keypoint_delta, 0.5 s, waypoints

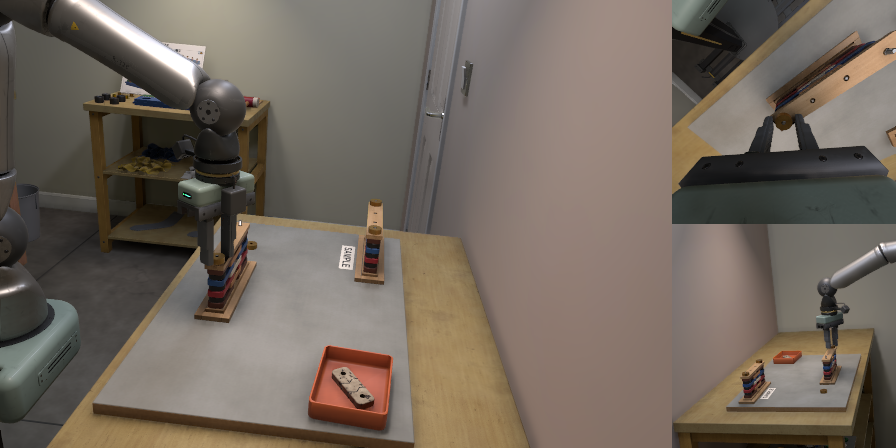R -152 377 770, 0 100 0, 59 0 81, 31. Base. Camera 501, 3 38 93, 100 -8 0

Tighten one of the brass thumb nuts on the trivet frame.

R500500499552500497448500507 B500500500
